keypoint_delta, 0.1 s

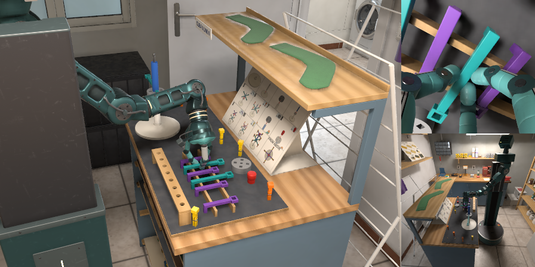R 4 785 1145, 1 100 0, -32 0 95, 12, tips 0 -19 153, 11 6 152, -10 6 152. Base. Camera 834, 0 51 86, 100 -1 0

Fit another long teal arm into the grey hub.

R501478501495500510503500488t500507497i497498498m505497498 B500500500
